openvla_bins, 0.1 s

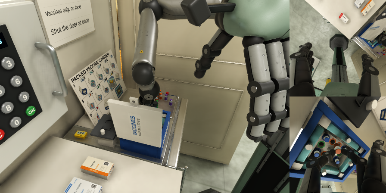R -19 114 799, -15 60 79, -40 -76 50, 13, tips 0 -15 145, 23 95 136, 0 16 147, -23 99 132. L 126 -8 259, 0 82 57, -31 -54 78, 126, tips 0 76 145, 23 -74 147, 0 -74 147, -23 -74 147. Base. Camera 665, 1 -82 -57

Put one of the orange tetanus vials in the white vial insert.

129 133 132 128 128 128 0 128 128 128 128 128 128 128 128 128 128 128 128 128 128 128 128 128 128 255 128 128 128 128 128 128 128 128 128 128 128 128 128 128 128
